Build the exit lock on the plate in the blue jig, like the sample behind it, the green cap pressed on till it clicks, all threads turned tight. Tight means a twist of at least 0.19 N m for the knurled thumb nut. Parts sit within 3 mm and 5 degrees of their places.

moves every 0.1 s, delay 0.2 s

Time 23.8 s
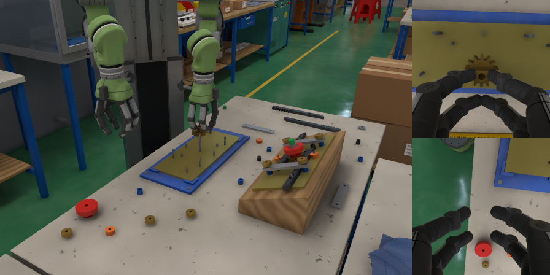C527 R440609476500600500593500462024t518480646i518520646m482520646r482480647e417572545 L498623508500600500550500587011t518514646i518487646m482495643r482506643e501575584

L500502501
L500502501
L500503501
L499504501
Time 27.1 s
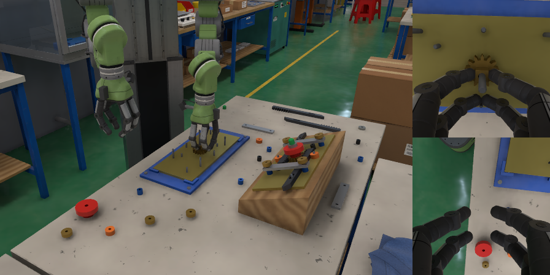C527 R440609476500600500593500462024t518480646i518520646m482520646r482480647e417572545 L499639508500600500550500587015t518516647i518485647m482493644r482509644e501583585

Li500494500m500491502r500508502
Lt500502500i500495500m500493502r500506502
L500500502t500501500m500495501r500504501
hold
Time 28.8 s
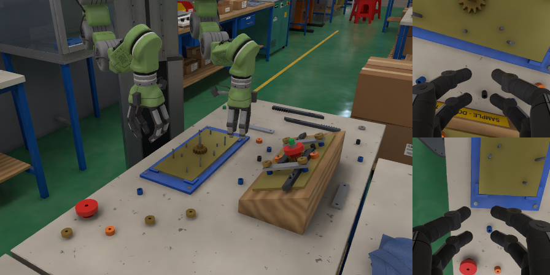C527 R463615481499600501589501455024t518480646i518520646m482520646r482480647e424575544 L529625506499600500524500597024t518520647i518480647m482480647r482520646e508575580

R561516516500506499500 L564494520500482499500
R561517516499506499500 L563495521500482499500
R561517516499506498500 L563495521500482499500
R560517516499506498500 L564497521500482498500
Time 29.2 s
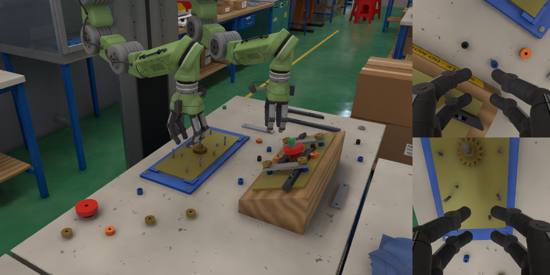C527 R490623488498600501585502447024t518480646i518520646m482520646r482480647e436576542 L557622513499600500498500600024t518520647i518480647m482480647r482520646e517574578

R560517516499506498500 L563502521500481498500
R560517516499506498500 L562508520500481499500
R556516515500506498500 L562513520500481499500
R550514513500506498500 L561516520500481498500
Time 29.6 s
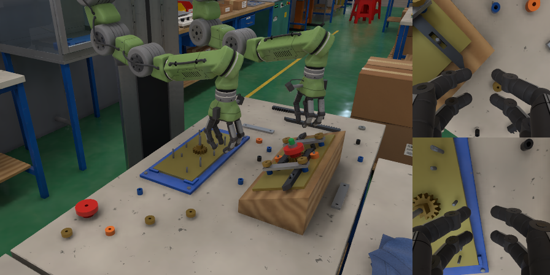C527 R517631495498600500580501439024t518480646i518520646m482520646r482480647e452577540 L585623522499600500470500595024t518520647i518480647m482480647r482520646e529572576

R540512510499504498500 L560518519500482498500
R528511507499503498500 L560518518499482498500
R515507504 L557516516499482498500
R505502502 L551515514500484498500
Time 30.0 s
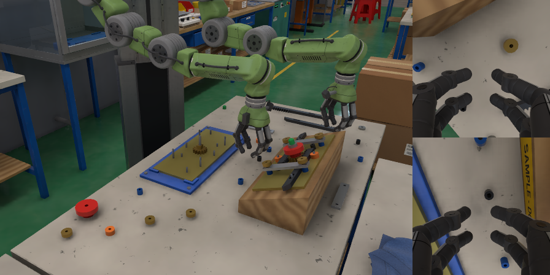C527 R537638500498600500575501434024t518480646i518520646m482520646r482480647e469569538 L613631530498600501445499584024t518520647i518480647m482480647r482520646e546569574

L540513512500487497500
L528511508499491497500
L515508505499495498500
L505502502
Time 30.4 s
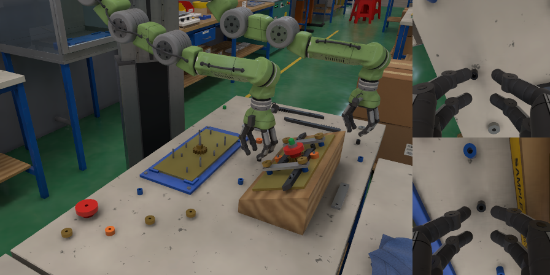C527 R540640501499600500574500433024t518480646i518520646m482520646r482480647e472567537 L633638536499600501428499569024t518520647i518480647m482480647r482520646e565561571

L499500500
hold
hold
hold
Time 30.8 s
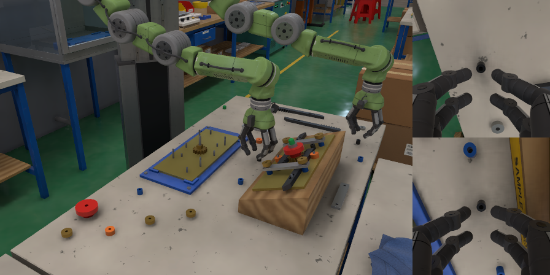C527 R540640501500600500574500433024t518480646i518520646m482520646r482480647e472567537 L636639537500600500426500567024t518520647i518480647m482480647r482520646e569558571

hold
R497499501 L496497501
hold
hold
hold
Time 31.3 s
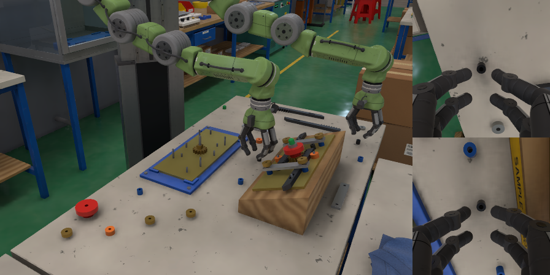C527 R540640501500600500574500433024t518480646i518520646m482520646r482480647e472567537 L636639537500600500426500567024t518520647i518480647m482480647r482520646e568559571

R498504501
R499510501
R499512501
R498510501t500502500i500498500m500498500r500503500
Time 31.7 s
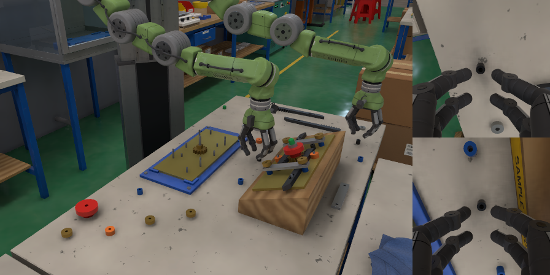C527 R540640501500600500574500433024t518480646i518520646m482520646r482480647e472567537 L636639537500600500426500567024t518520647i518480647m482480647r482520646e568559571

R498507501t500504500i500496500m500496500r500505500
R498504501t500504500 L497498501
R498501501t500504500i500496500m500496500r500505500
Rt500504500i500496500m500496500r500505500
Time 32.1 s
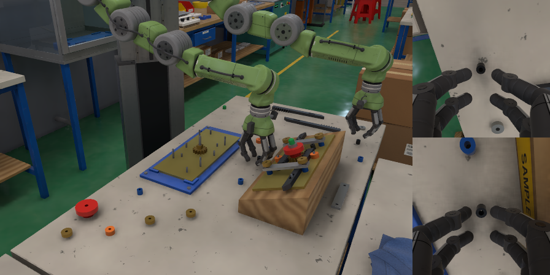C527 R540645501500600500574500433021t518482646i518519646m482519646r482482647e473567537 L636639537500600500426500567024t518520647i518480647m482480647r482520646e568559571

Rt500504500i500496500m500496500
Rt500504500i500496500m500496500r500503500
Rt500503499i500494498m500495498r500506498
Rt500507497i500488495m500489496r500512495
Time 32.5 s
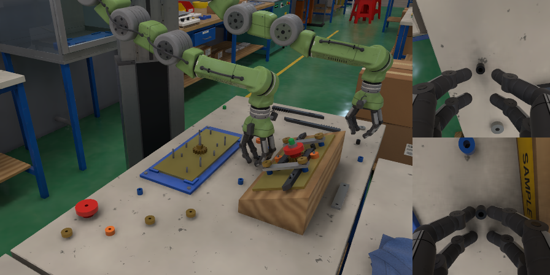C527 R540646501500600500574500433012t518486646i518514646m482514646r482488647e473566537 L636639537500600500426500567024t518520647i518480647m482480647r482520646e568559571

Rt500511495i500482492m500485493r500516492
R497497501i500484492
R493487501t500513495i500483493m500488495r500512495
R486478500500498500500r500512495
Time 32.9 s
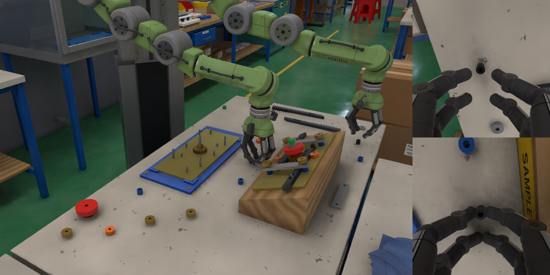C527 R540646501500600500574500433008t518488646i518512646m482507644r482495644e473567537 L636639537500600500426500567024t518520647i518480647m482480647r482520646e568559571

R471476499500495500500
R456477499501493500500t500511495m500489495r500511495
R447479500501492501500t500510496i500485494m500491496r500509496
R443481499500492501500t500509496i500487494m500493496r500507496
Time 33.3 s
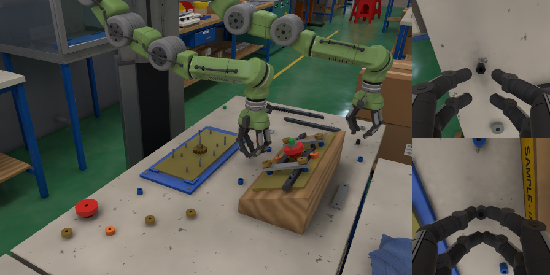C527 R534639500500600499577499436007t518489646i518512646m482507644r482496644e466573539 L636639537500600500426500567024t518520647i518480647m482480647r482520646e568559571

R442482498500491501500t500508496i500488495m500494497r500506497
R442484498501491502500t500507497i500489496
R442493498501491502500m500495498r500505498
R443502498501491502500t500509496i500488495m500493497r500507497
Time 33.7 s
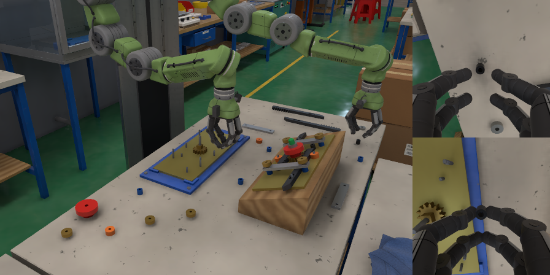C527 R511630499502600499584498446008t518488646i518512646m482507644r482495644e447582544 L636639537500600500426500567024t518520647i518480647m482480647r482520646e568559571

R448510498501492502500i500487495
R457515498500493502500
R471517499500495501500
R483516500500497501500
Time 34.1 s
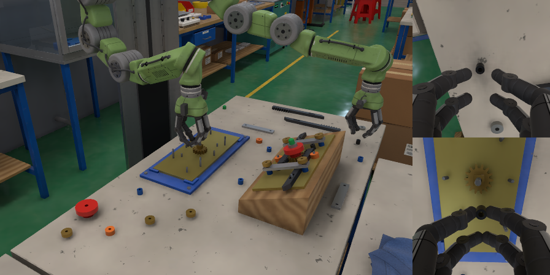C527 R487630498501600500590499457008t518488646i518513646m482507644r482495644e432586550 L636639537500600500426500567024t518520647i518480647m482480647r482520646e568559571

R492510501
R497504501
hold
hold
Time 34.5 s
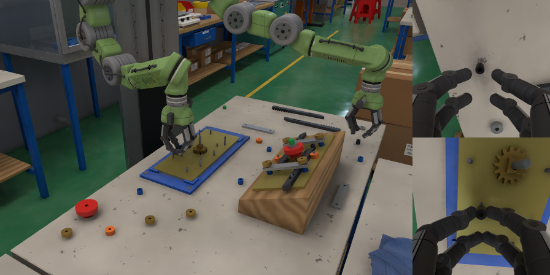C527 R479636498500600500592500462008t518488646i518513646m482507644r482495644e426589553 L636639537500600500426500567024t518520647i518480647m482480647r482520646e568559571

L498499501500499500500
R499501501 L498501501500496500500
R499503501 L498503502500494500500
R499504501 L498503502500493500500
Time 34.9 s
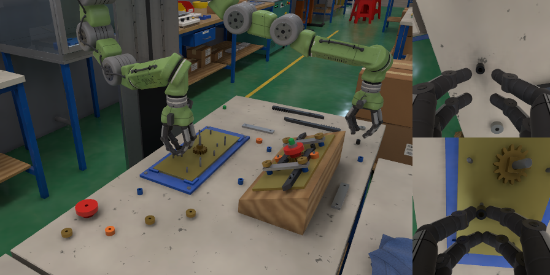C527 R479636498500600500592500462008t518488646i518513646m482507644r482495644e426589553 L636639537500600500426500567024t518520647i518480647m482480647r482520646e568559571

R499504501 L499503502500492500500
R499504501 L499504502500492499500
R499503500 L499504502500493499500
R499504500 L498504501500496500500
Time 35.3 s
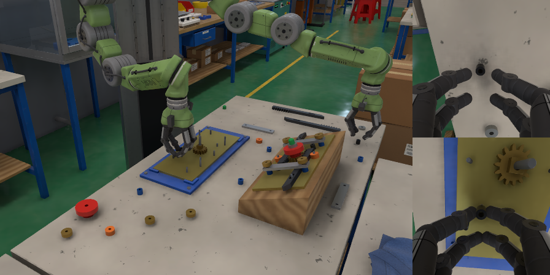C527 R479638498500600500592500462008t518488646i518513646m482507644r482495644e426590553 L636641537500600500419500559024t518520647i518480647m482480647r482520646e569558571

R498504500 L498503500
R498504501 L498503501
R499504501t500507497i500490496m500494497r500506497 L498503501
R499503501t500502499i500496499m500498499r500502499 L498503501
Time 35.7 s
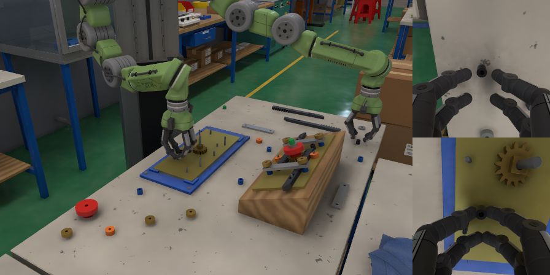C527 R479640498500600500592500462008t518488646i518513646m482507644r482495644e426591553 L636643537500600500415500553024t518520647i518480647m482480647r482520646e570558571

R499501500t500499500i500501500m500501500r500499500 L498503501
Rt500499500m500501500 L498501501
Rt500498500i500502500m500502500r500498500
R498500501t500498500i500502500m500502500r500497500
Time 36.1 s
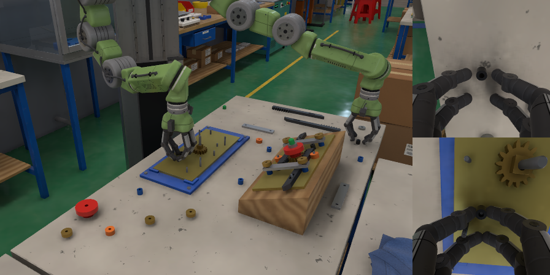C527 R479642498500600500592500462010t518487646i518513647m482508644r482494644e426592553 L636646537500600500415500553024t518520647i518480647m482480647r482520646e570558570

Rt500495500i500505500m500506501r500492501 L498499501t500495500i500505500m500505500r500495500
Rm500507501r500490501
Ri500503500m500507501r500491501 Lt500495500i500505500m500505500
Rm500505501r500494501 Lt500495500i500505500m500505500r500495500
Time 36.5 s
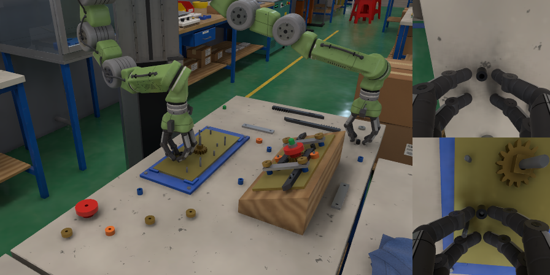C527 R479642498500600500592500462015t518484646i518516647m482511645r482491645e426592553 L636646537500600500415500553023t518519647i518481647m482481647r482519646e570558570

Lt500496500i500505500m500505500r500495500
Rm500502501r500498501 Lt500498499i500504499m500504499r500496499
Lt500494497i500511495m500509496r500491496
Lt500489495i500517492m500514493r500486493
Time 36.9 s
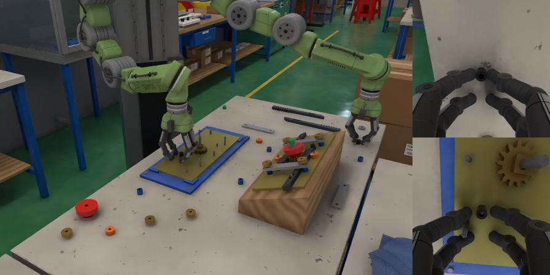C527 R479642498500600500592500462021t518481646i518519647m482518646r482482646e426592553 L636646537500600500415500553011t518513647i518486647m482487647r482513647e570558570

Lt500488494i500517492m500514493r500487493
Lt500488495m500510495r500490495
Lt500488495i500517493m500510496r500490496
hold
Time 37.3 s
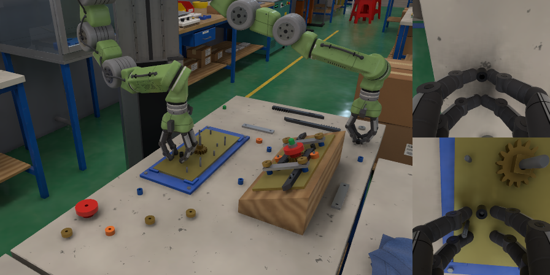C527 R479642498500600500592500462021t518481646i518519647m482519647r482481647e426592553 L636646537500600500415500553008t518512646i518488646m482494643r482506643e570558570

hold
hold
hold
R500500500
hold
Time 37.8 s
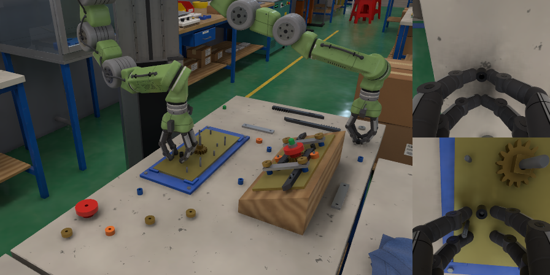C527 R479642498500600500592500462021t518481646i518519647m482519647r482481647e426592553 L636646537500600500415500553008t518512646i518488646m482494644r482506644e570558570

hold
hold
R499487501e501501499 L492486499500502500500e489514503
R497474500 L484475498500505500500
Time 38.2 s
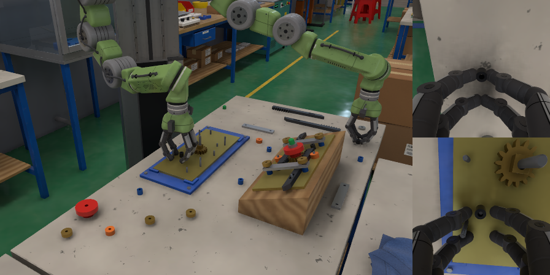C527 R479642498500600500592500462021t518481646i518519647m482519647r482481647e426592553 L636646537500600500415500553008t518512646i518488646m482494644r482506644e570558570

R490467494500503500500 L468475495500511500500
R481466489501506500500t500498500i500501500m500501500r500499500 L455479492500516500500
R473473483501509500500i500502500m500502500r500498500 L444481489500520500500
R467484478500511500500t500498500 L438482488501523501500
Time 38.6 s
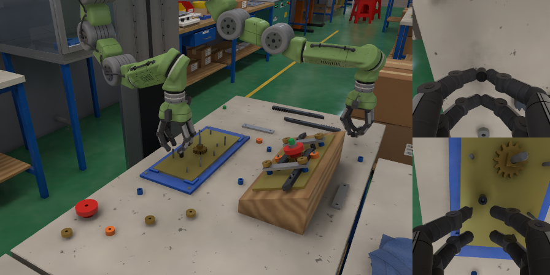C527 R477631496500600500591500459021t518481646i518519647m482519647r482481647e426589552 L627637535501600500422501563008t518512646i518488646m482494644r482506644e561566573

R469493479500510501500 L435483486501524502500
R477498485500508501500m500501500 L436483485501524502500
R487500492500505500500 L436484485501524501500
R494500497 L435485485501524501500
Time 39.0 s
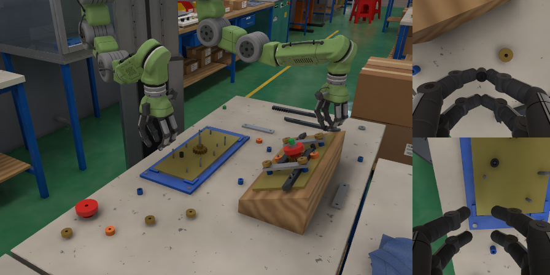C527 R464625487500600501584500446025t518479646i518521647m482520647r482479647e424585549 L601629529502600500447501585008t518512646i518488646m482494644r482506644e541575576

L434490485501525502500e468505506
L433496484501525502500e470507506
L433501484501524502500
L433503483501523502500
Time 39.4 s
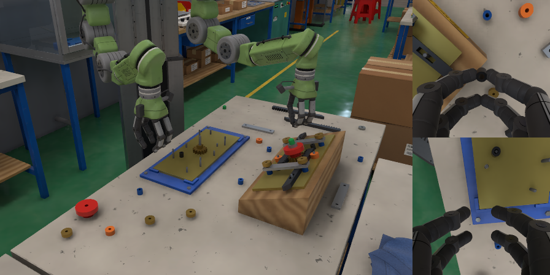C527 R462625486500600501583500444025t518479646i518521647m482521647r482479647e423586548 L573624523502600500481501598008t518512646i518488646m482494644r482506644e525578579

L433505483501523502500
L433505484500523501500
L433504491500523501500
Re499494502 L433504500500522502500e482507513
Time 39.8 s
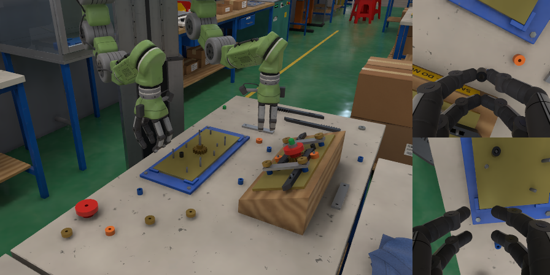C527 R462625486500600501583500444025t518479646i518521647m482521647r482479647e423586548 L545626515501600500516499599008t518512646i518488646m482494644r482506644e513580583

L440509508500519502500
L452516513500515501500
L470522511501509501500
L487523505501504501500
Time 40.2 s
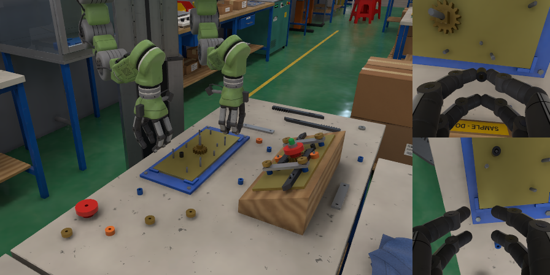C527 R462625486500600501583500444025t518479646i518521647m482521647r482479647e423584549 L519628515501600500544500590008t518512646i518488646m482494644r482506644e505582588

L496517502
L499507501
hold
hold
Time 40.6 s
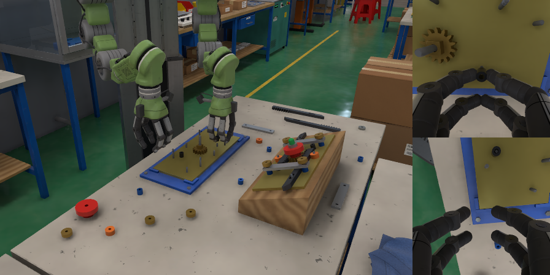C527 R462625486500600501583500444025t518479646i518521647m482521647r482479647e423584549 L513637517501600501550499587008t518512646i518488646m482494644r482506644e503586592

hold
hold
L501500500
hold
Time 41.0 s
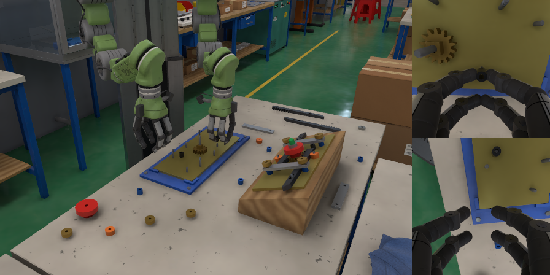C527 R462625486500600500583500444025t518479646i518521647m482521647r482479647e423584549 L513637517501600500550499587008t518512646i518488646m482494644r482506644e503586592

L501500501
hold
hold
hold
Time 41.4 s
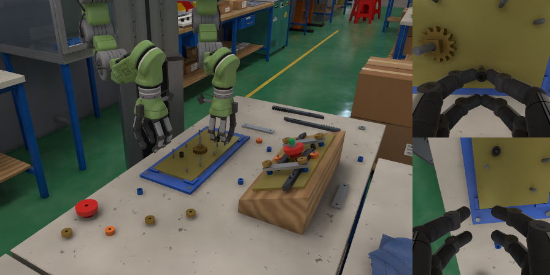C527 R462625486500600501583500444025t518479646i518521647m482521647r482479647e423584549 L514637517501600501550499587008t518512646i518488646m482494644r482506644e503587592

L499501501
L498502501
L499502501
L500503501499500500500
L500503501
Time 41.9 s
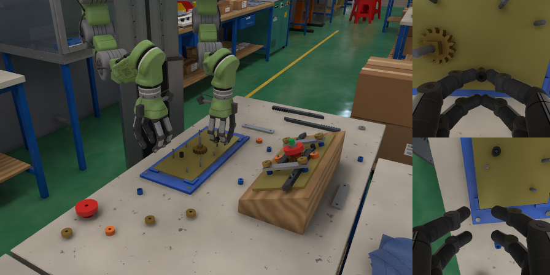C527 R462625486500600501583500444025t518479646i518521647m482521647r482479647e423584549 L513638517501600501550499587008t518512646i518488646m482494644r482506644e503587593

L499503501
L499504500
L500505501
L500505501
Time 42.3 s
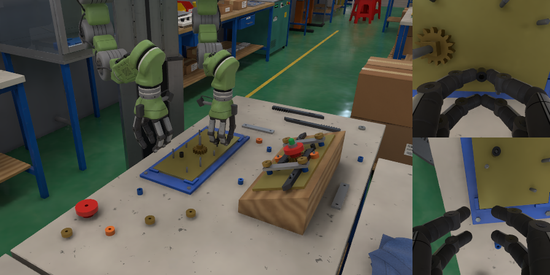C527 R462625486500600501583500444025t518479646i518521647m482521647r482479647e423584549 L513639517501600500550500587008t518512646i518488646m482494644r482506644e503588593

L500504501t500489496i500516493r500491496
L499503501t500495498i500507497m500504498r500496498
L499502501t500501500i500499500m500499500r500501500
hold
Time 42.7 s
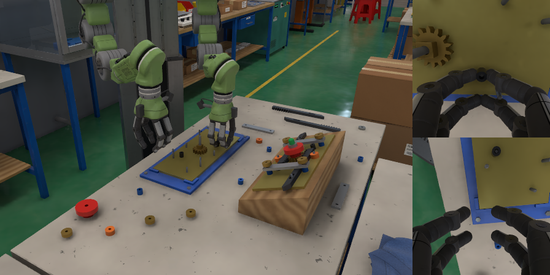C527 R462625486500600501583500444025t518479646i518521647m482521647r482479647e423584549 L513641517500600500550500587008t518512646i518488646m482494644r482506644e503588593

Lt500502500i500498500m500498500r500502500
L500500501t500502500i500498500m500498500r500502500
Lt500504500i500496500m500496500r500504500
Lt500504500i500495500m500492501r500507501
Lt500504500i500494500m500491502r500508502
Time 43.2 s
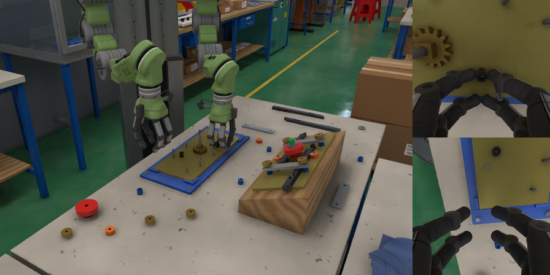C527 R462625486500600501583500444025t518479646i518521647m482521647r482479647e423584549 L513642517500600500550500587013t518515646i518486646m482492644r482509644e503589593

L500497501r500507502
L500485501i500496500m500495501
L501472500500499500500i500499500m500497501r500503501
L510462497500493500500i500501500
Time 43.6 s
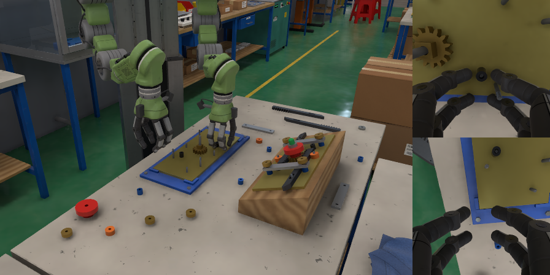C527 R462625486500600501583500444025t518479646i518521647m482521647r482479647e423584549 L513641517500600500550500587023t518519646i518480646m482483646r482517646e503589593

L523460493500484500500t500502500i500500501m500497500r500503500
L541472491500472500500m500498500
L556487492501462501500i500499500r500502500
L563494505500458500500e517493488
